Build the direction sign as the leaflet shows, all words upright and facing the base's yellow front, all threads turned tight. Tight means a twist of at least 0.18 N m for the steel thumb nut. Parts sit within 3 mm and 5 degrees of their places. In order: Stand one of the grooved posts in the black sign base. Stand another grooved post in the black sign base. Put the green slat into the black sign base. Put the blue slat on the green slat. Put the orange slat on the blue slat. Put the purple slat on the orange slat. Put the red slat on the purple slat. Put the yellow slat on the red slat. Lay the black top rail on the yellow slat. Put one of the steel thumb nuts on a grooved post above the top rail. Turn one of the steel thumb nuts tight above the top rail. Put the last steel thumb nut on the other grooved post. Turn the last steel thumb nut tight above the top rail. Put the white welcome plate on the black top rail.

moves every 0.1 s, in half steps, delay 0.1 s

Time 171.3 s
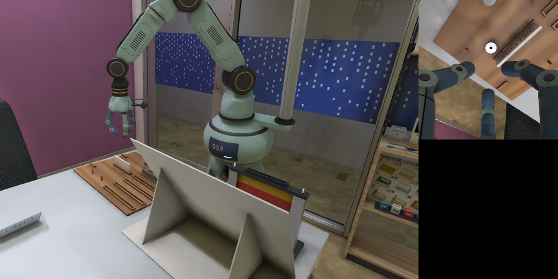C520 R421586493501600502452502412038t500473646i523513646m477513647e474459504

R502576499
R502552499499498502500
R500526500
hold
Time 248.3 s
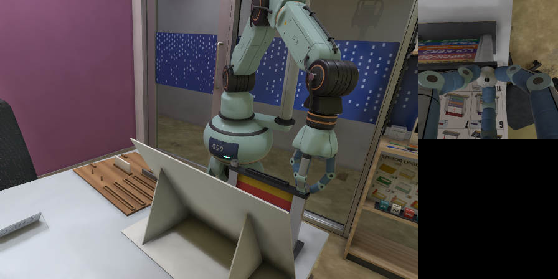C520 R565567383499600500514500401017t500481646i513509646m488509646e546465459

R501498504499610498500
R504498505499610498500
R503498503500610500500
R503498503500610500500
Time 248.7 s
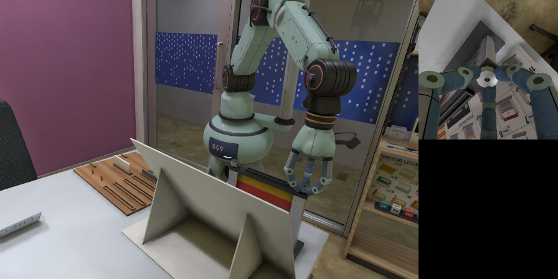C520 R565567384500600499437500423018t500481646i514509646m488509646e546465459

R505498503500612500500i476484483m523483482
R505498503500612500500
R505498503500610500500
R504498501499610498500
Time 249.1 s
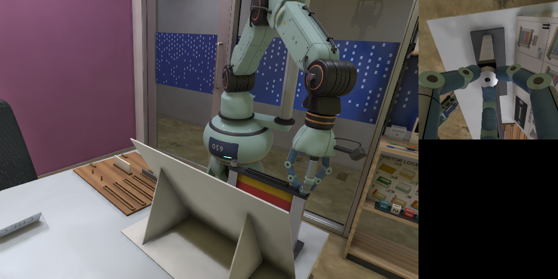C520 R564567384499600500400499495018t500481645i514509646m488509646e546465459

R506498500499610498500
R506496500500612500500
R504498501500610500500
R504498501500586500500
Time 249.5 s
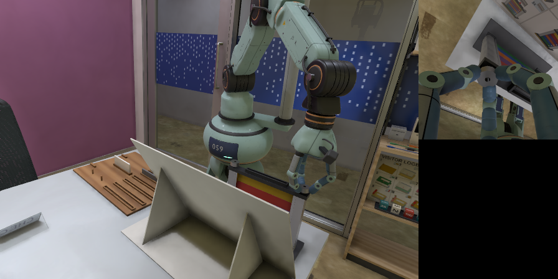C520 R565567384500600500428500570018t500481646i514509646m488509646e546465459

R504496499500542500500m522482483
R504496499500512500500
hold
hold
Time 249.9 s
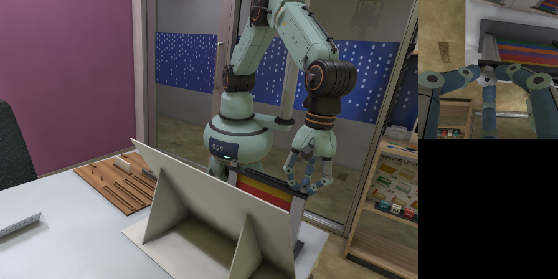C520 R565567384500600500452500588017t500481646i514509646m488508646e546465458

Rt500510496i486492493m511491493
Rt500500499i499500500m501500500
Rt500498500i502501500m498501500
R502498499t500496500i503502500m497502500
Rt500494500i506503499m492504499
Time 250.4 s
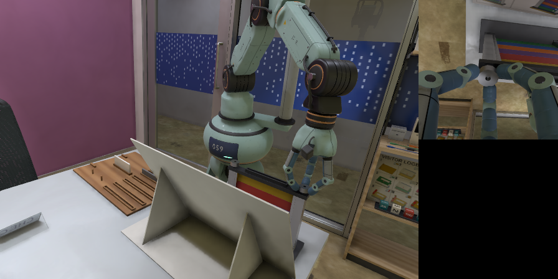C520 R565567384500600500452500588024t500478646i518511647m486510646e546465459

Ri506503499m491503500
Rt500498500
Ri502501500m497501501
R500500500500474500500
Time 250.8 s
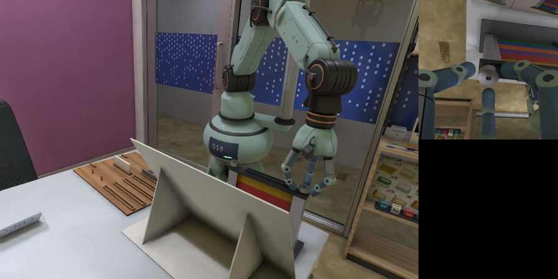C520 R565567384500600500452500588036t500474646i523514646m478513646e546465459

R500500500500432500500
R500500500500402500500t500500501
R500500500500390500500
R500500500500388500500
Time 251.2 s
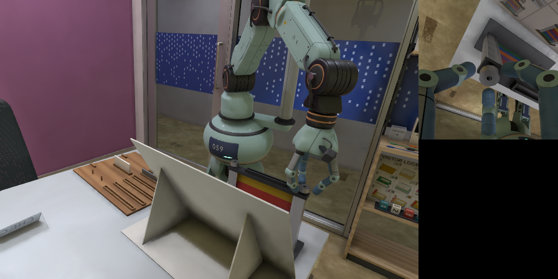C520 R565567384500600500409500542037t500474647i523514646m478513647e546465459

R500500500500388500500
R500500500500388500500
R500500500500390500500
R500500500502392499500
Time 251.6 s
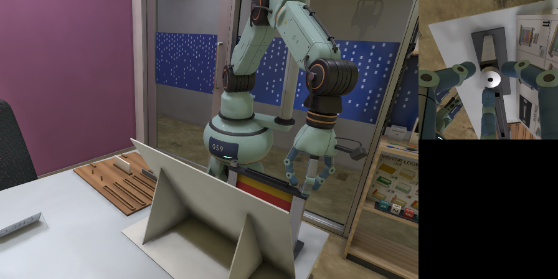C520 R565567384500600499408499460037t500474647i523514646m478513647e546464459

R500500500502390499500
R500502500500390500500
R500500500499390498500
R500500500502388499500
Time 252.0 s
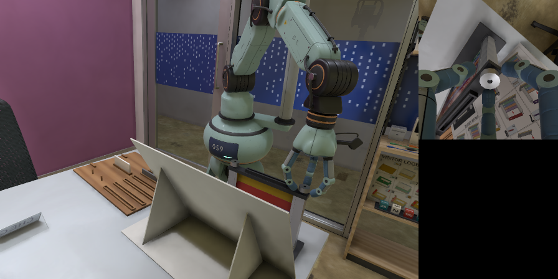C520 R565567384500600500467500406037t500474647i523514646m478513647e546464459

R500500500502390499500
R500500500500390500500
R500500500500388500500
R500500500500390500500
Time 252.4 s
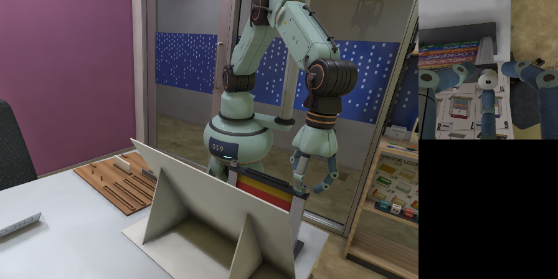C520 R565567384500600500548500412037t500474647i523514646m478513647e546465459

R500500500500390500500
R500500500500390500500
R500500500500390500500
R500500500502388499500
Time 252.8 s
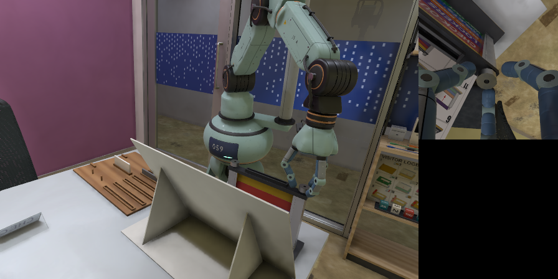C520 R565567384500600500597500476037t500474647i523514646m478513647e546464459

R500500500500390500500
R500500500500390500500
R500500500500390500500
R500500500500390500500
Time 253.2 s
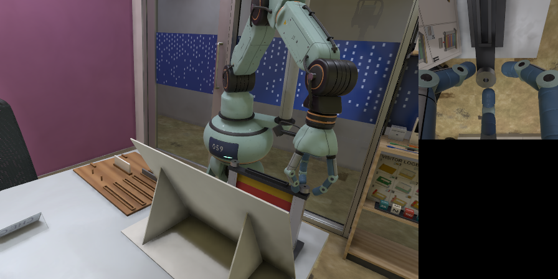C520 R565567384500600500584500554037t500474647i523514646m478513647e546465459

R500500500500388500500
R500500500500390500500
R500500500500392500500
R500500500500414500500
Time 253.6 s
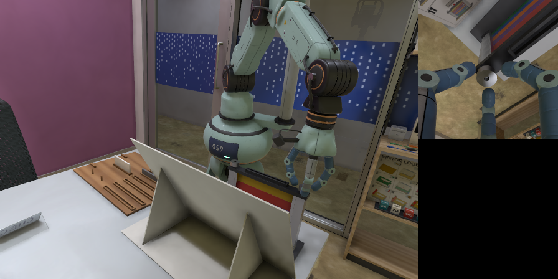C520 R565567384500600500516500599037t500474647i523514646m478513647e546465459

R500500500500458500500
R500502500
hold
hold
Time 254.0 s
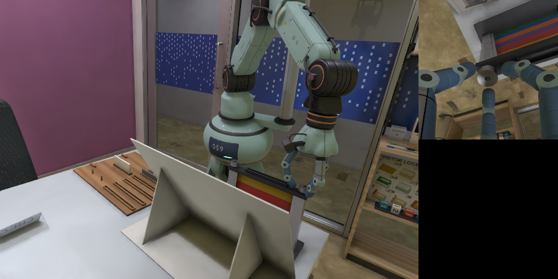C520 R565567384500600500498500600037t500474647i523514646m478513647e546465459

hold
Rt500506500i496497500m504497500
hold
Rt500506500i496497500m504497500
Rt500501500i496498500m505497500
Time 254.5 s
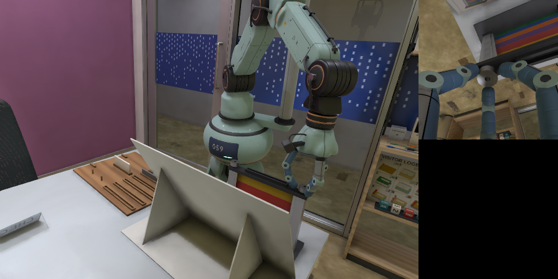C520 R565567384500600500498500600027t500479647i520511646m481511647e546465459

Ri496498500m505497500
Rt500500499i496498500m505497500
Ri499500500m505497500
Rt500502499i499499499m501499499
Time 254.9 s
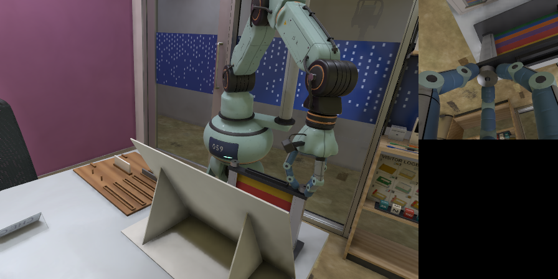C520 R565567384500600500498500600023t500478647i517510647m486508647e546465459

Rt500510496i489494494m511494494
Rt500517493i481489489m518490488
R500500500500524500500t500516493i480489489m519490488
R500498500500568500500
R498498501500600500500m518490489
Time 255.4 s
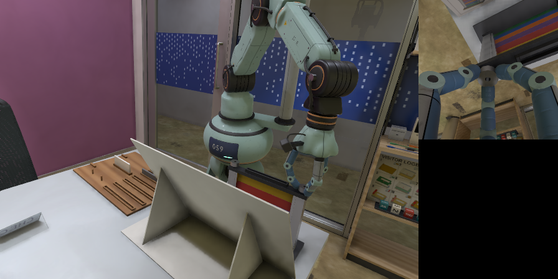C520 R565568384500600500521500598019t500481646i516509646m487507646e546465458

R498498501500610500500t500516492i480489488m519490488
R499498502500610500500t500518491i478487486m522489485
R499498502500610500500t500520490i476486484m525488483
R499498504500610500500t500521489i476485483m526487482
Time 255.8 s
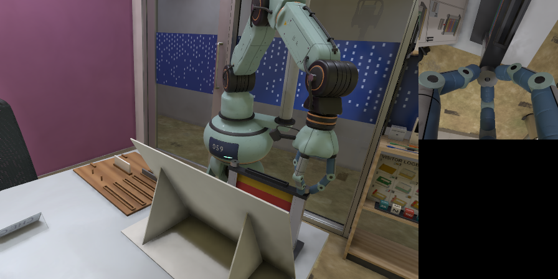C520 R565568383500600500586500551018t500481646i515509646m487506646e546465458

R499498504501610502500
R499498504502610501500i476485484m527488482
R499498504500610500500
R499498504500610500500
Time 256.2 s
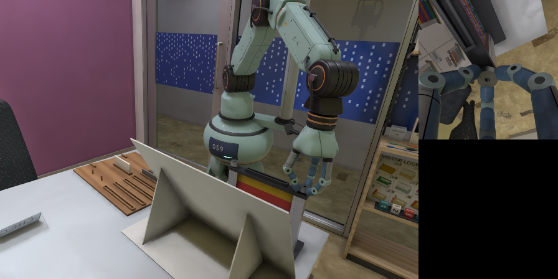C520 R565568383500600500596500471018t500481646i515509646m487506646e546465458

R500498506500610500500
R500498506500610500500
R502498506500612500500
R501498504500610500500t500519490i476483483m527488482
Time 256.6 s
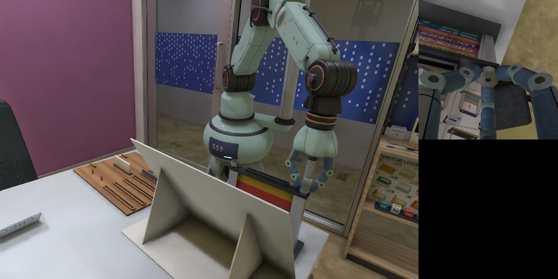C520 R565568384500600500543500410018t500482646i515510646m487507646e546465459

R501498504500610500500
R503498503500612500500
R503498503500610500500
R505498503500610500500
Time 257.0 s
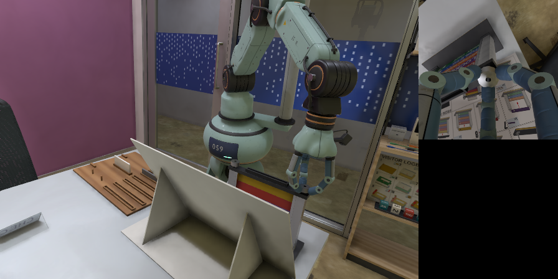C520 R565568384499600500463500407018t500482646i515509646m487507646e546465458

R505498503499610498500
R504498501499608498500
R504498501500610500500
R504496501500612500500
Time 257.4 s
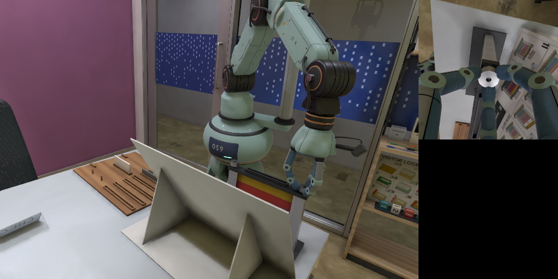C520 R565568384500600500407500464018t500482646i516509646m487508646e546465458

R504496501500612500500
R504498499500610500500
R504498499498608501500
R504496499498612501500
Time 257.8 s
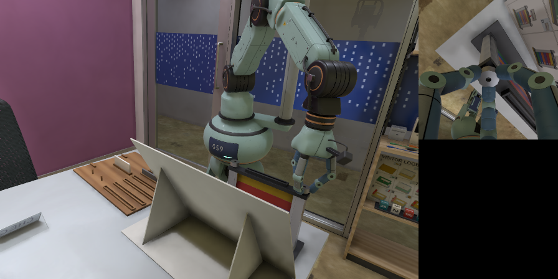C520 R565568384500600500410500544018t500482646i516509646m488508646e546465458

R502496499500612500500
R502496499500586500500
R500496500500540500500
R500496500500510500500
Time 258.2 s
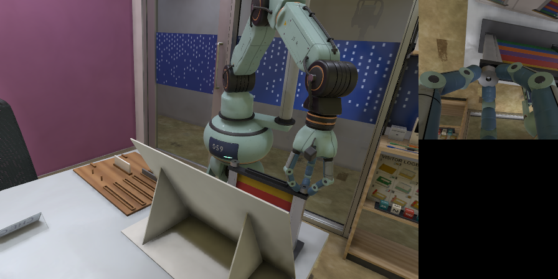C520 R565568384500600500451500587018t500482646i516509646m488508646e546465458

Ri474485482
hold
hold
hold
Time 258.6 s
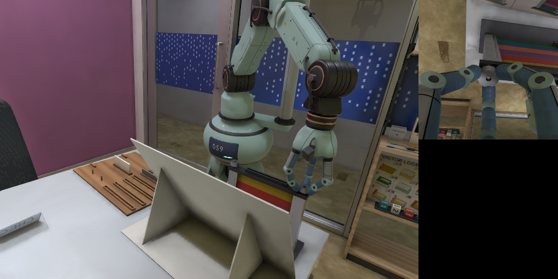C520 R565568384500600500451500587018t500482646i516509646m488508646e546465458

R498494501
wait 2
Rt500510496i486491492m514493492
Rt500500499i499500500m501500500
R500494500t500498500i502501500m498501500
Rt500497500i503502500m497502500
Rt500494500i506503499m492505499
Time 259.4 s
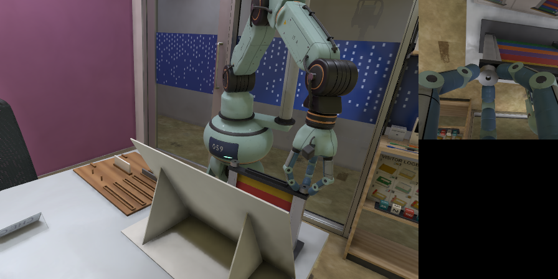C520 R565567384500600500451500587024t500479646i518511647m485509647e546464459

Rt500494500i505503500m492505500
Rt500497500i503502500m494503500
hold
R500500500500476500500
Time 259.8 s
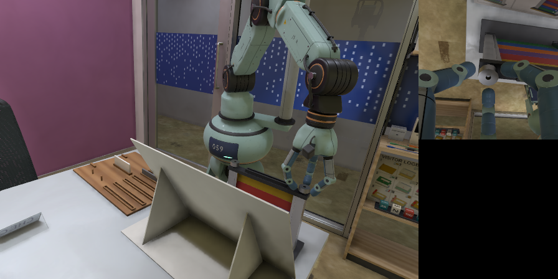C520 R565567384500600500451500587036t500474646i522513646m478513647e546465459

R500500500500432500500
R500500500500402500500
R500500500500392500500
R500500500500390500500
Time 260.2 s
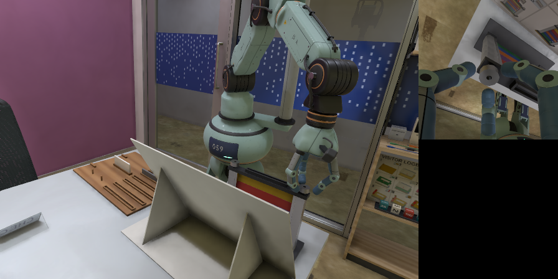C520 R565567384500600500409500541036t500474646i522513646m477513647e546464459

R500500500500390500500
R500500500502390499500
R500500500502390499500
R500500500499390498500
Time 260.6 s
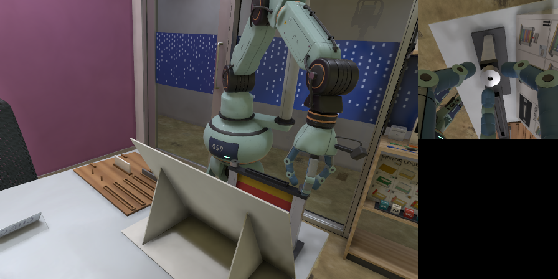C520 R565567384500600500408500460036t500474646i522513646m477513647e546465459

R498500501499390498500
R498500501500390500500
R500500500500390500500
R502500499500390500500
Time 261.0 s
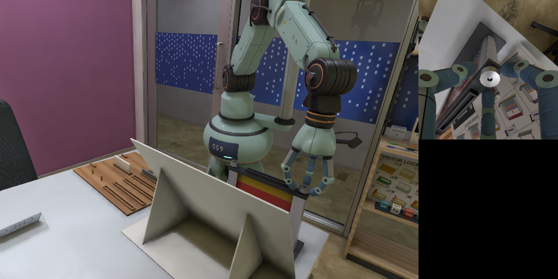C520 R565567384500600500467500406036t500474646i522513646m477513647e546464459

R500500500502390499500
R500500500502390499500
R500500500500390500500
R500500500500390500500
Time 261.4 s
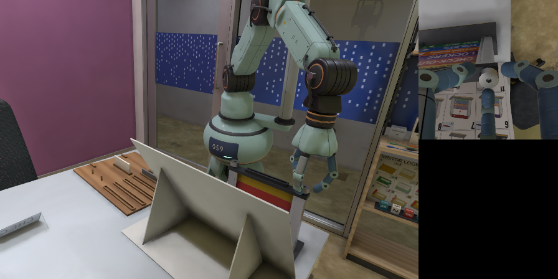C520 R565567384500600500547500412036t500474646i522513646m477513647e546464459

R500500500500390500500
R500500500500390500500
R500500500500390500500
R500500500500388500500
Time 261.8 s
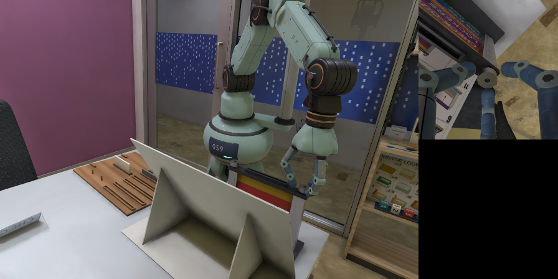C520 R565567384500600500597500475036t500474646i522513646m477513647e546464459

R500500500500390500500
R500500500500392500500
R500500500500390500500
R500500500500390500500
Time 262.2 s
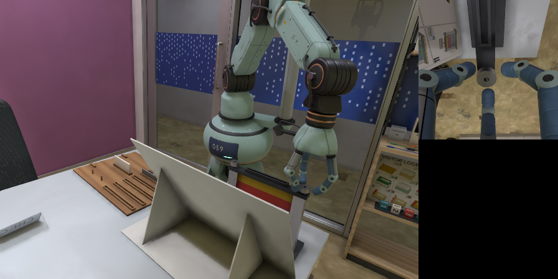C520 R565567384500600500584500554036t500474646i522513646m477513647e546464459

R500500500500390500500
R500500500500388500500
R500500500500390500500
R500500500500416500500
